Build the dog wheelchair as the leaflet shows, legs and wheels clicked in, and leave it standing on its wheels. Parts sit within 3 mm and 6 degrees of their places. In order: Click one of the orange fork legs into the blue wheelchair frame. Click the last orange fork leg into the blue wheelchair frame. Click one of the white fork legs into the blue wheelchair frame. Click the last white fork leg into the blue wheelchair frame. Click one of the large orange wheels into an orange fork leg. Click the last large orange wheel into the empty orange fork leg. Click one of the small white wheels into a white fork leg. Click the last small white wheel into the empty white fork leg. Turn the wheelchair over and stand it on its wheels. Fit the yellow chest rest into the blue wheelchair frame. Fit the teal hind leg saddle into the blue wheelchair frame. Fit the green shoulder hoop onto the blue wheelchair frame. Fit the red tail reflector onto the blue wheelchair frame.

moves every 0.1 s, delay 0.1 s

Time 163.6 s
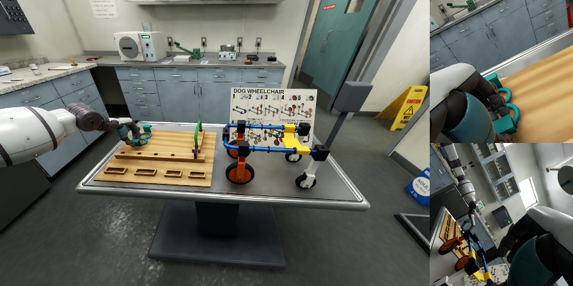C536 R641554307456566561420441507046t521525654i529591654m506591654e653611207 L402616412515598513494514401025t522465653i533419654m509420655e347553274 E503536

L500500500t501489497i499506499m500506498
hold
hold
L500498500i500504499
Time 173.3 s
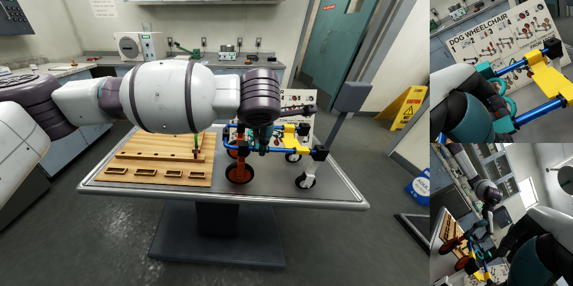C536 R641554307456566561420441507046t521525654i529591654m506591654e653611207 L541582355518598506490508401022t521465654i533423654m509422654e412536325 E503536

hold
hold
L500491501
L500481501
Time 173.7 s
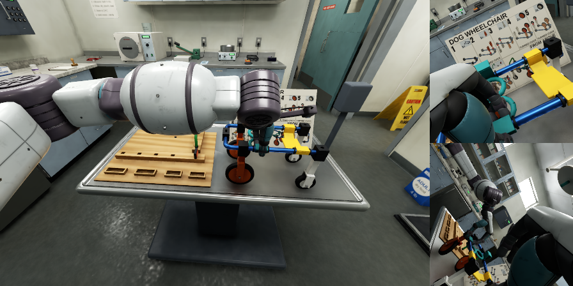C536 R641554307456566561420441507046t521525654i529591654m506591654e653611207 L541582355518598506490508401022t521465654i533422654m509422654e412536325 E503536

L500476500500500500500
L500478500e502486499
L501486500e500488499
L500495500e500496500
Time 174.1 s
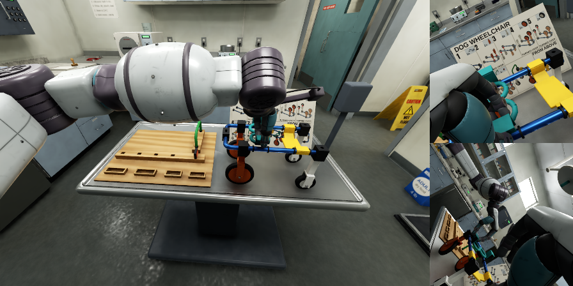C536 R641555307456566561420441507046t521525654i529591654m506591654e653611207 L541573355518598506490508401022t521463653i534421654m509421654e413532325 E503536

hold
hold
hold
hold
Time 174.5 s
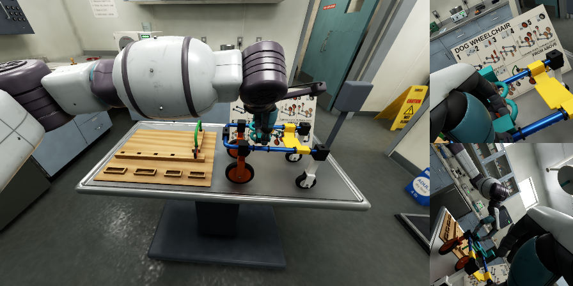C536 R641554307456566561420441507046t521525654i529591654m506591654e653610207 L541571355518598506490508401022t521463653i534421654m509421654e413530324 E503536

L500499500499500500500
L500498501498500500500
L500497501497500501500
L500496501496500501500
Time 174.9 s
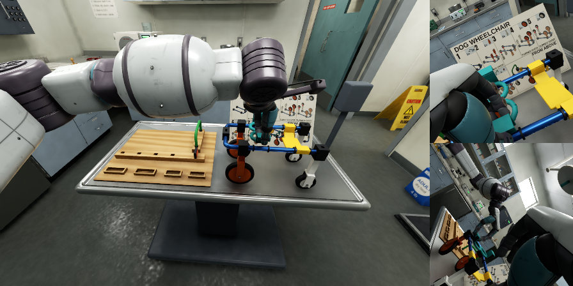C536 R641554307456566561420441507046t521525654i529591654m506591654e653610207 L541571355517598504490505401022t521463653i534421654m509421654e413530324 E503536

L500496501496500501500
L500496502496500501500
L500497501497500501500
hold
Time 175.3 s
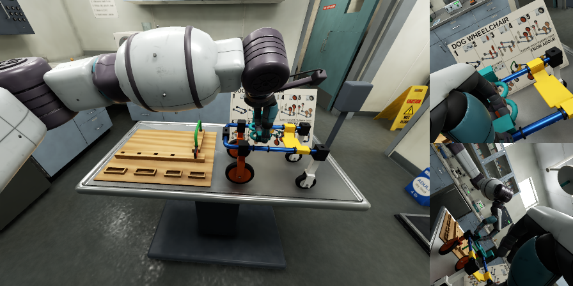C536 R641554307456566561420441507046t521525654i529591654m506591654e653610207 L541569355516599498490499401022t521463653i534421654m509421654e414529325 E503536

L500501500
L500504500
L500506500
L500506500
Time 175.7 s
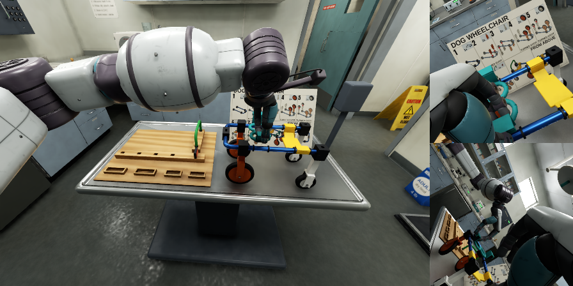C536 R641554307456566561420441507046t521525654i529591654m506591654e653610207 L541570355515599497490499401022t521463653i534421654m509421654e414529325 E503536

L500505500
L500505500
L500505500
L500505500
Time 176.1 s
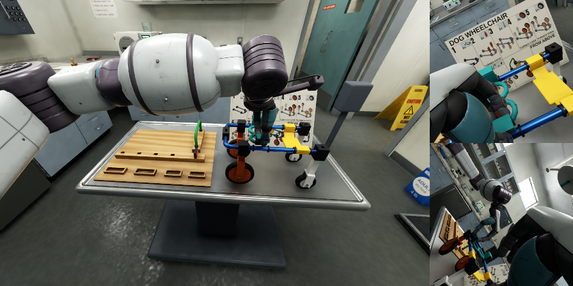C536 R641554307456566561420441507046t521525654i529591654m506591654e653610207 L541573355515599497490498401022t521463653i534421654m509421654e414531325 E503536

L499505500e498499499
L499505500
L500505500
L500507500
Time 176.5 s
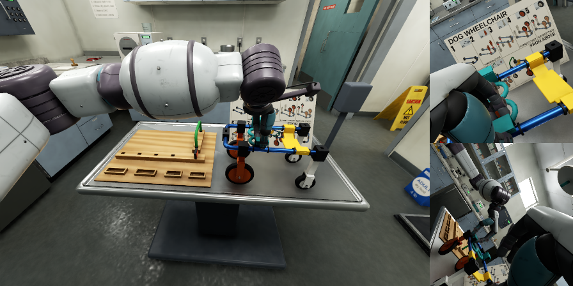C536 R641555307456566561420441507046t521525654i529591654m506591654e653611207 L541576355515599497490499401022t521463653i534421654m509421654e414532325 E503536

L500506500
L500506500t502490497
L500505500
L500505500
